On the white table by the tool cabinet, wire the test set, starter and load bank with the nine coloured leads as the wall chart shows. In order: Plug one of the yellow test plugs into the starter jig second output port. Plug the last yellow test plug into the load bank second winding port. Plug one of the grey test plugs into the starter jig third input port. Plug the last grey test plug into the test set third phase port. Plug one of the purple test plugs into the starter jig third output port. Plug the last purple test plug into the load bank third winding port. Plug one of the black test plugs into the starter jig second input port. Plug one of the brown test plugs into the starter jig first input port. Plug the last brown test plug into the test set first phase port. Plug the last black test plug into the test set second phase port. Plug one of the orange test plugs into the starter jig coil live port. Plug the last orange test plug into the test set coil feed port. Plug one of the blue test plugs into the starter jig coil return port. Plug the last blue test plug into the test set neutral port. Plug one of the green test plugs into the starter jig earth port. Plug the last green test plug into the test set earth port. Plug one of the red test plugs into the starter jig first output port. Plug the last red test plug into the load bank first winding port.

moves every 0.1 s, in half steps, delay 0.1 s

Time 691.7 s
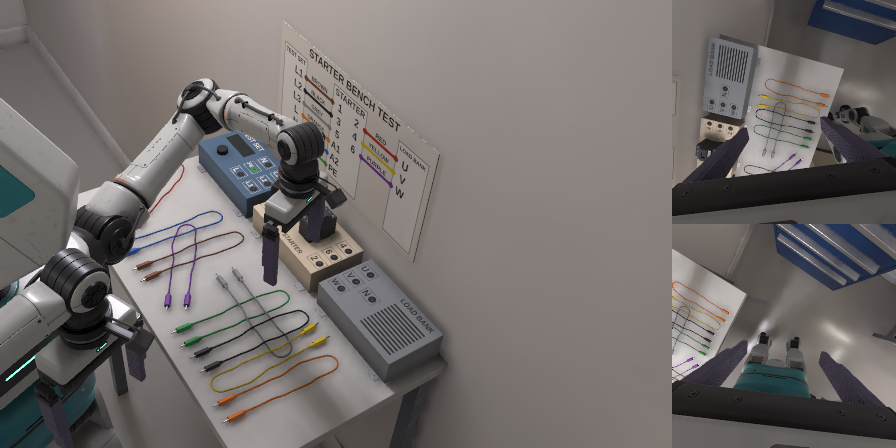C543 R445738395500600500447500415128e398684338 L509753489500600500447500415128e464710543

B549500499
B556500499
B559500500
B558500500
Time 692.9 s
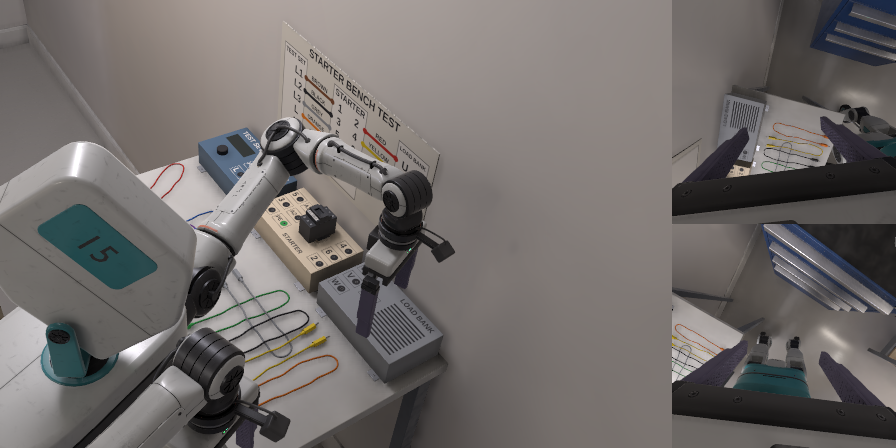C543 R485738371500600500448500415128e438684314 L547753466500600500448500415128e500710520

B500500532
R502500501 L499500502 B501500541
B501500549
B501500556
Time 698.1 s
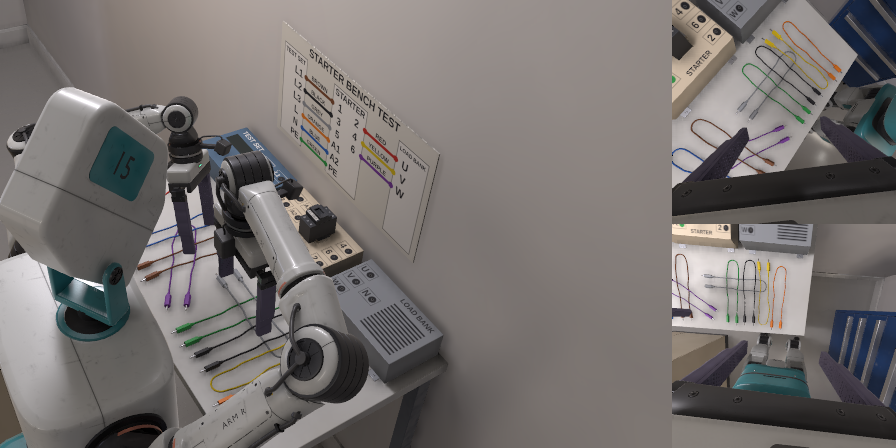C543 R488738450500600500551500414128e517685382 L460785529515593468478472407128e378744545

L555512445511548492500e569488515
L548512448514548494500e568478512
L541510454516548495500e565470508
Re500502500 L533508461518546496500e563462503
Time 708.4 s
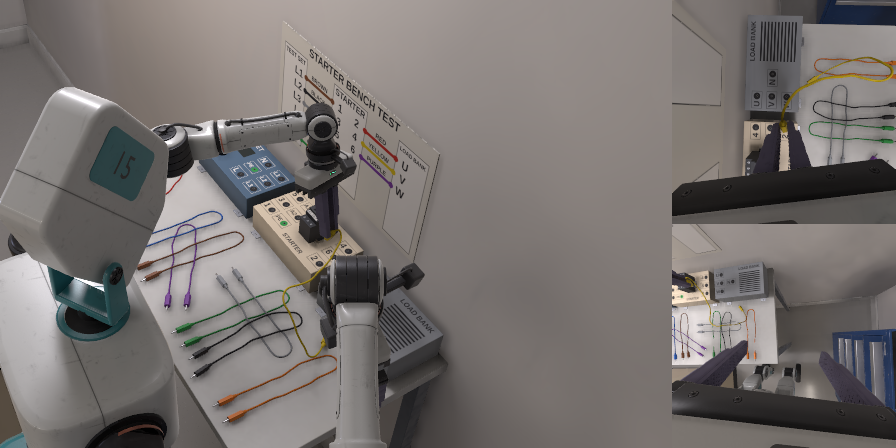C543 R532731417510596525539520410128e524704334 L527784542517597484432500426013e444730535

L529500532488468483500
L527500531488468483500
L527502531489468481500
L525504530492468480500
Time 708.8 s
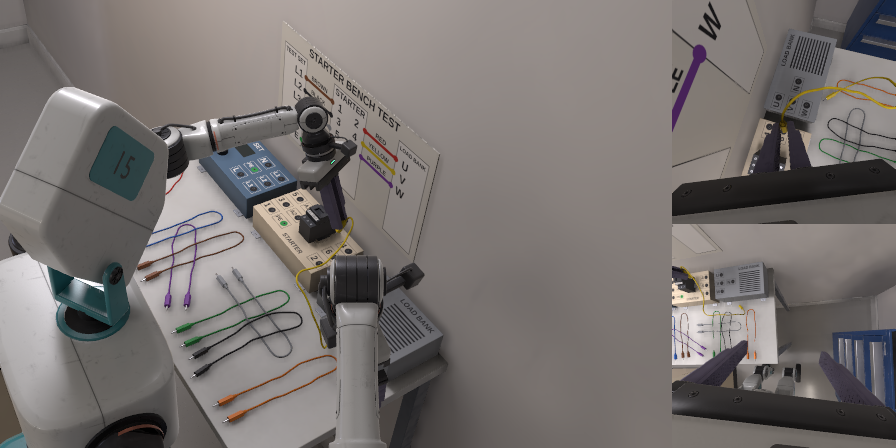C543 R532731417510596525539520410128e524704334 L534784550536592482455500411013e440734538

L524508528492468480500
L522514527493468479500
L519522525495468479500
L512530520496468480500e450524520
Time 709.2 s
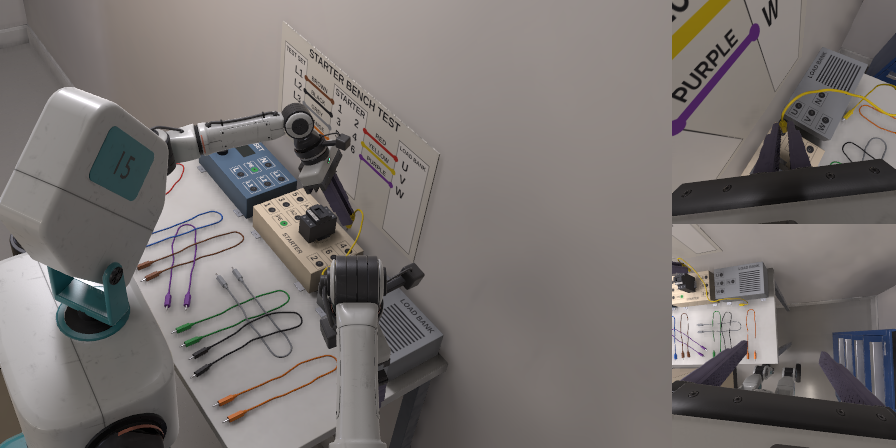C543 R532731417510596525539520410128e524704334 L538786556551585487475500403013e434738541

L504536509496470480500e445524519
L497540501498474481500e446520518
L496540498498480486500e459520511
L496538498498488490500
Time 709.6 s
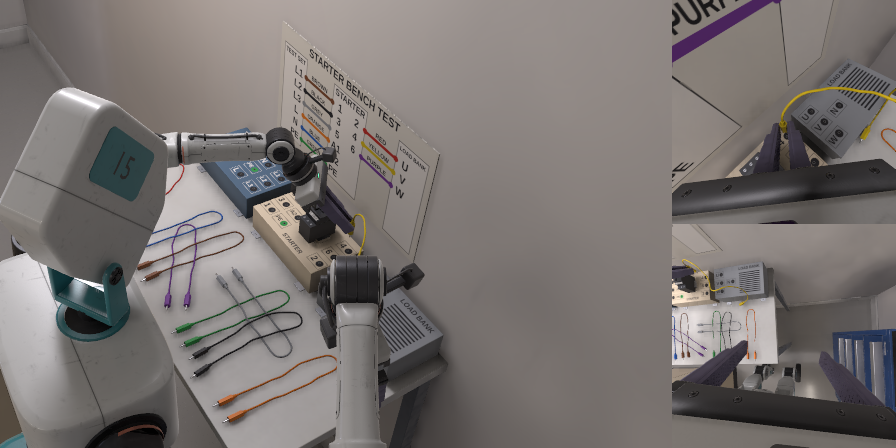C543 R532731417510596525539519410128e524704334 L539796557565576499498501400013e421744546

L498534499500494496500
L499526502500496500500
L500514500
hold
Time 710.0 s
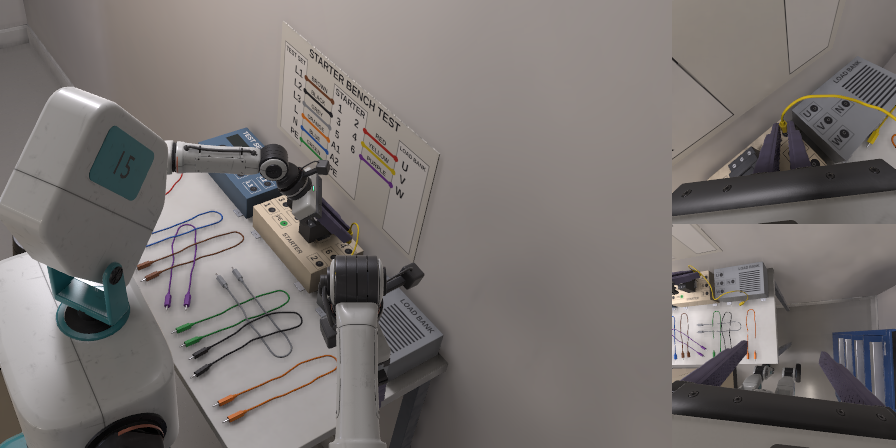C543 R532731417510596525539519410128e524704334 L538801557566575501501500400013e420747546

hold
hold
hold
hold
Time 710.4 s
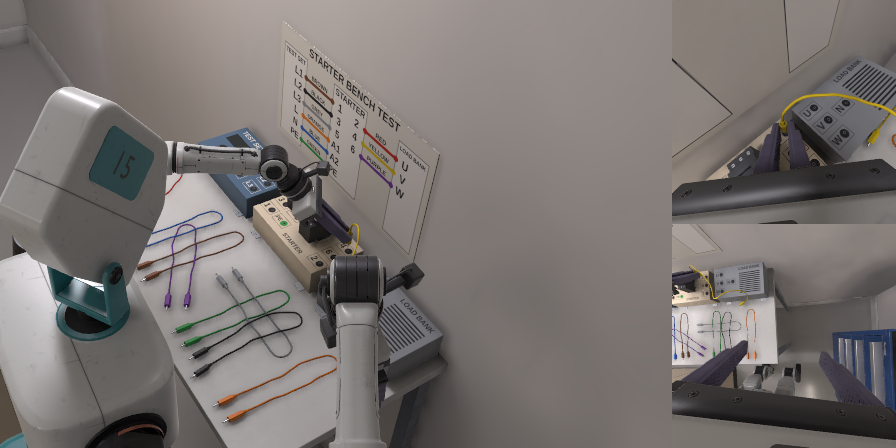C543 R532731417510596525539519410128e524704334 L538801557566575501501500400013e420747546

hold
L500508500
L502516501
L501518503
L499514502
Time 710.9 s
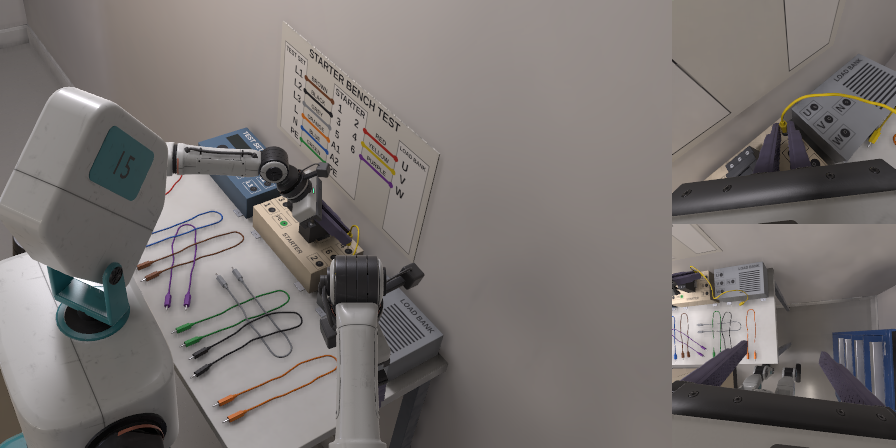C543 R532731417510596525539519410128e524704334 L539803557566575501501500400013e420748546

L498516499
L498518499
L497514501499500502500
hold
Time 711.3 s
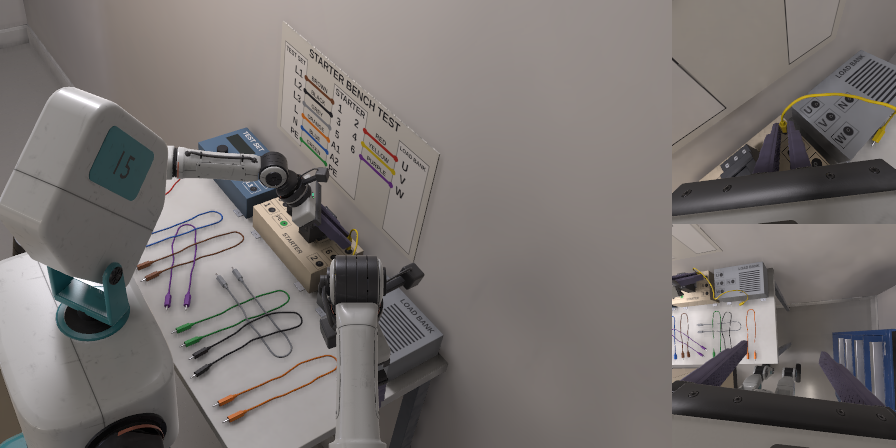C543 R532731416510596525539519410128e524704334 L539806557566575501501500400013e420749545

hold
hold
L497516501500500504500
L496528500
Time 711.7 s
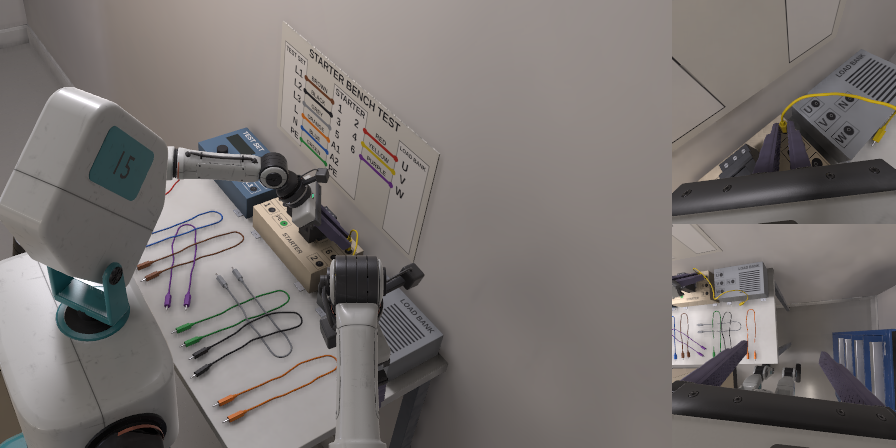C543 R532731416510596525539519410128e524704334 L539806557566575500501500400013e420749545

L493538501499500506500
L490546502499500511500
L488542501
L488540501
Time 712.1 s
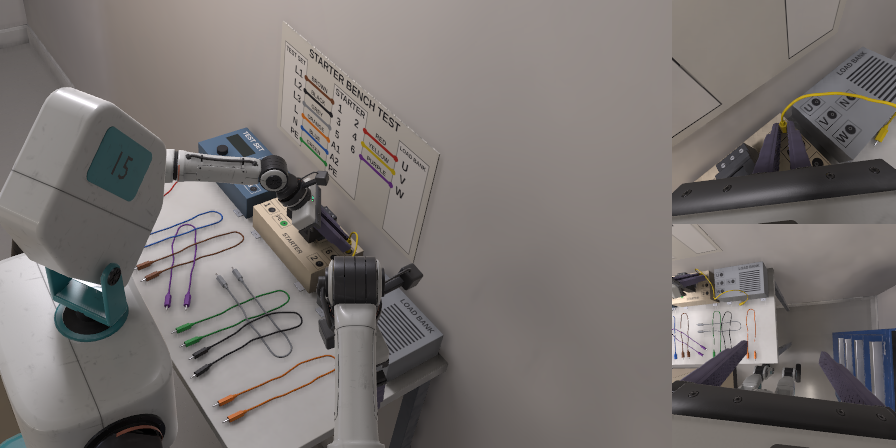C543 R531731416511596525539520410128e524704334 L539808557566575501501500400013e421751545

R504502504500500500500 L493528501498500508500
L496514500500500504500
L498504499499500502500
L500498500500500500500
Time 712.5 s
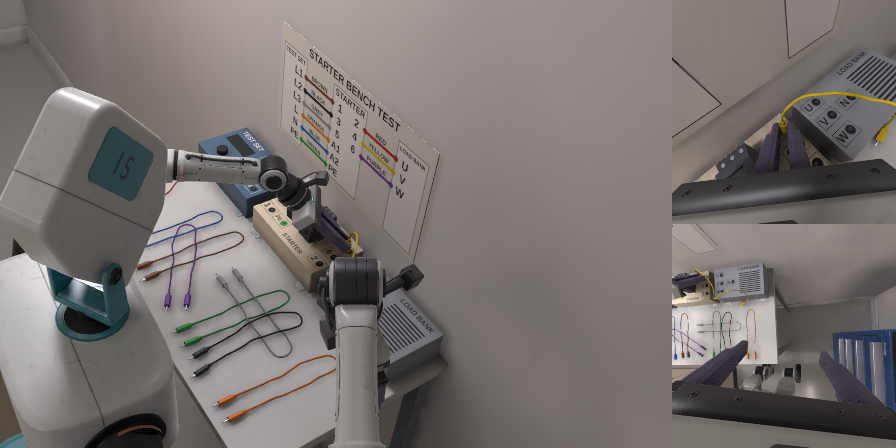C543 R532731416510596526539520410128e524704334 L539808557566575501501500400013e420751545

L500496500
hold
hold
hold
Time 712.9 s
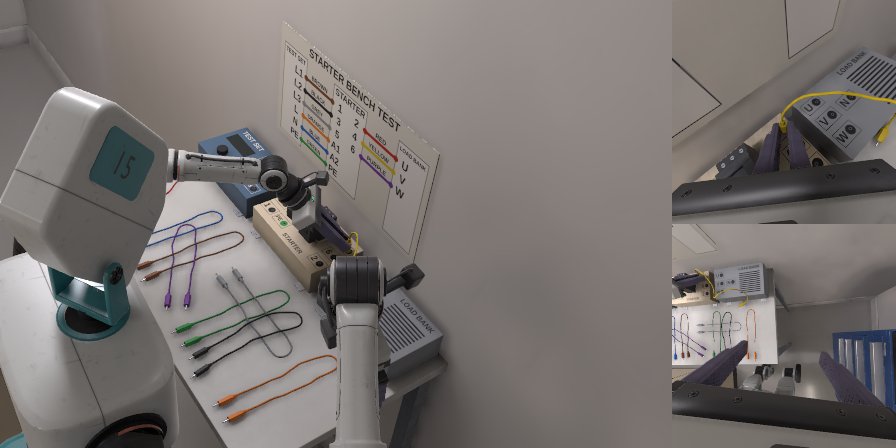C543 R532731417510596526539520410128e524704334 L539808557566575501501500400013e420751545

hold
hold
hold
hold
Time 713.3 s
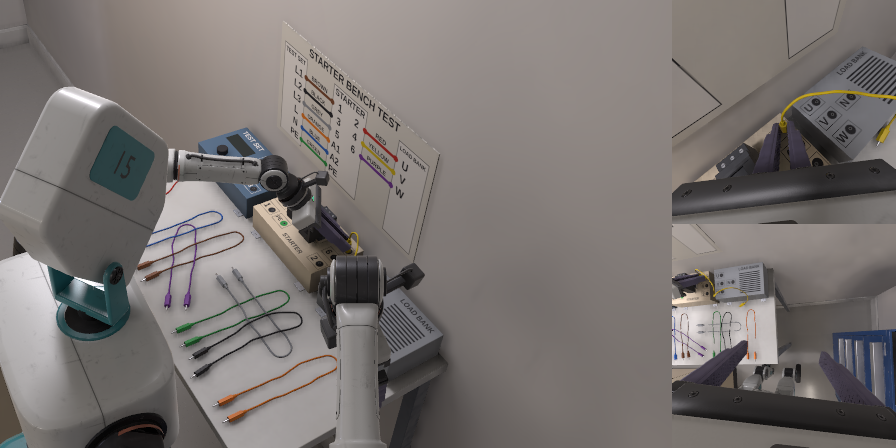C543 R532731417510596526539520410128e524704334 L539808557566575501501500400013e420751545

hold
hold
L500500500500500500500
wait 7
L500500500500500500510
L500500500500500500506
hold
hold
hold
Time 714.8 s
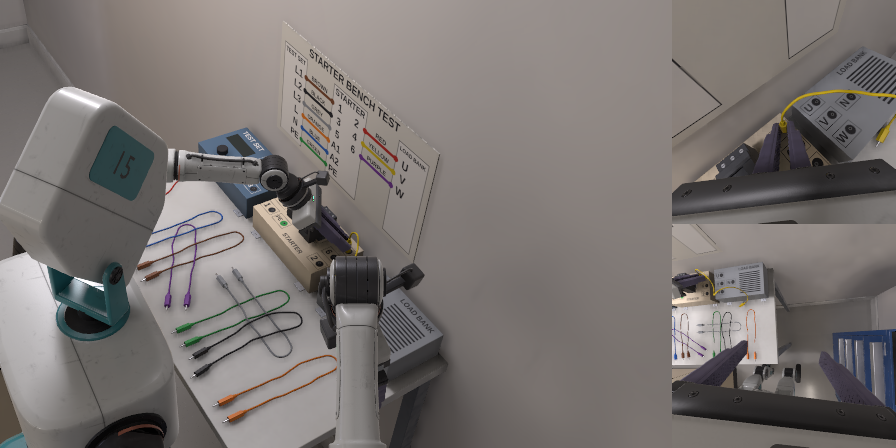C543 R532731416510596526539520410128e524704334 L539808557566575500501500400013e420751545

hold
L498496499
L492478498
L483456498
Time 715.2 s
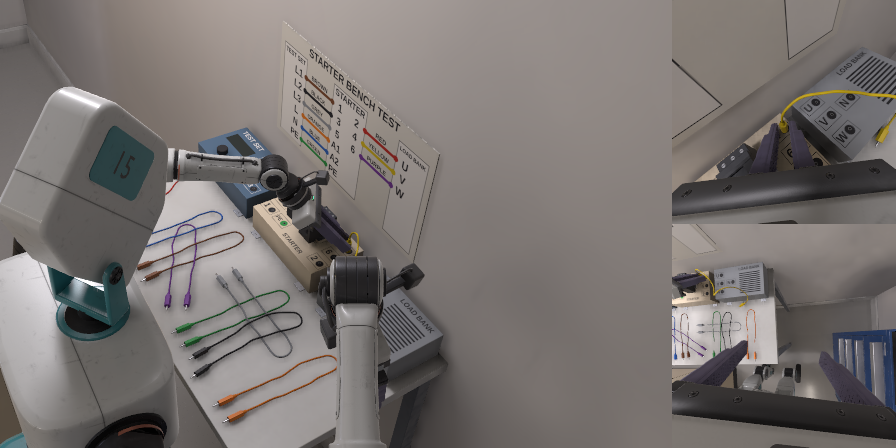C543 R532731417510596526539520410128e524704334 L538807557566575500501500400019e420750545

L473436495504500502500
L460432486507502508500
L439442469512502515500
L421462453518502522500
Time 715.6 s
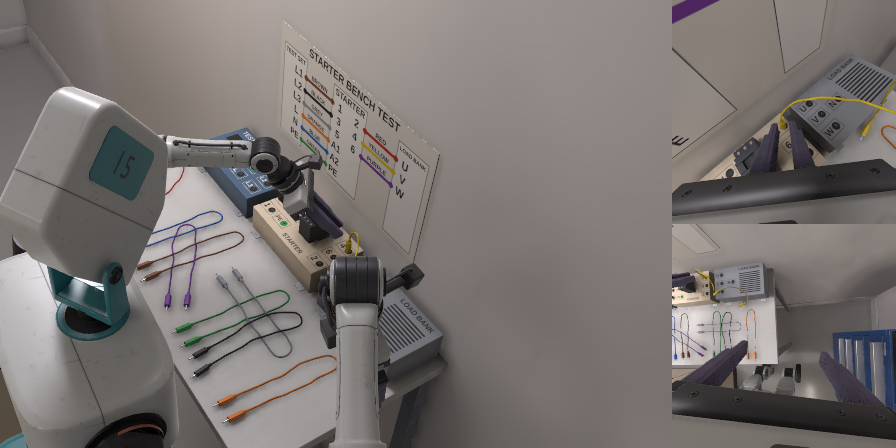C543 R532731417510596526539520410128e524704334 L531794555563577503500504400019e415745547

L410484443522504527500e468464506
L411502437523504530503
L425516426523504530500
L443526418524504532500
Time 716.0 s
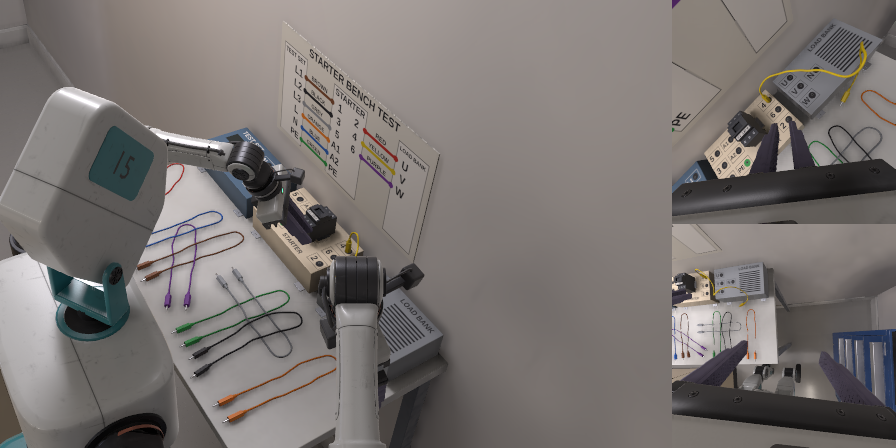C543 R532731416510596526539520410128e524704334 L513791542548586516496520402019e407738548

L466532411524504532500
L483536409525504530500
R500500500 L499540408525504530500
L513542408523504530500e639498442
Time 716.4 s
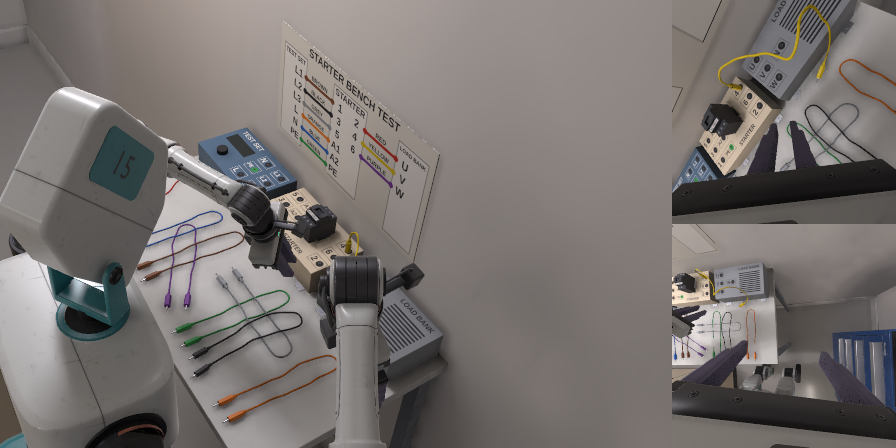C543 R532731417511596525539520410128e524704334 L506798523529590532487536408022e422736546

L524544412523504530500e639500424
L535546417523504530500e634510407
L548548423522504527500e621520393
L557546432520504523500
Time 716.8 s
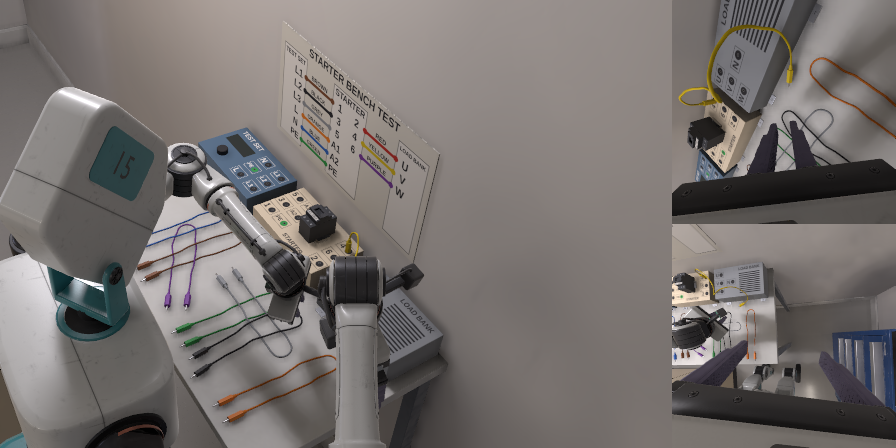C543 R532731416511596525539520410128e524704334 L513807505510588547475548416022e452737530

L562544448516504522500
L563540464513504518500
L553532480512504513500
L540522491508502506500
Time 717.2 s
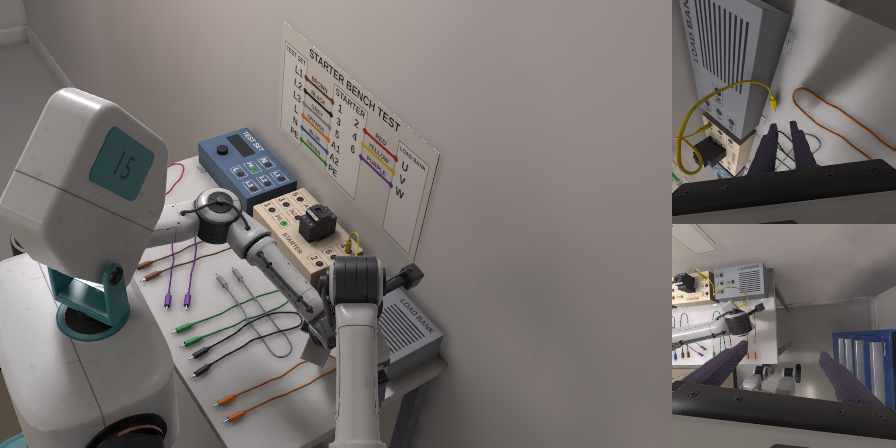C543 R532731416511596525539520410128e524704334 L525816495497581558466554423022e470743505

L521512497
L507504499500502500500
hold
hold
